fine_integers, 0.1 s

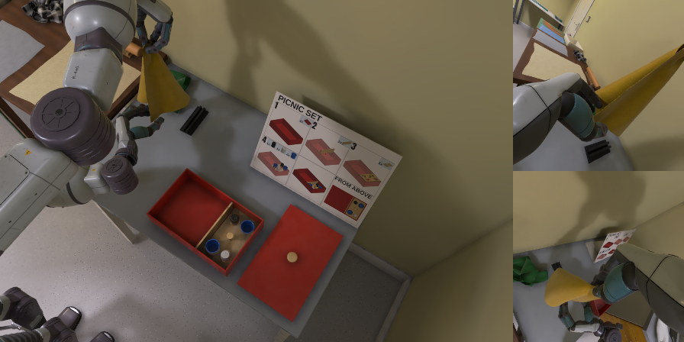R 853 -72 434, -35 9 -93, 48 -84 -26, 0, tips 21 49 153, 32 60 154, 5 59 154. L 777 -73 181, 93 -12 -34, -13 -99 0, 38, tips 21 -29 153, 30 -87 155, 6 -87 154. Base. Camera 327 -746 1287, 38 23 -90, 54 -84 1
85350,-7166,43396,-28070,-8063,4714,0,2098,4910,15251,3192,6004,15419,533,5868,15405,77739,-7255,18093,25033,-1600,17629,3818,2115,-2886,15327,3018,-8740,15484,555,-8748,15441,0,0,0

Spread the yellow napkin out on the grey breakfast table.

85340,-7162,43416,-28075,-8044,4712,0,2519,7648,14110,2794,4120,14547,672,5072,14957,77729,-7256,18108,25031,-1600,17633,3836,2117,-2946,15330,3015,-8742,15482,558,-8750,15437,-4,-13,0
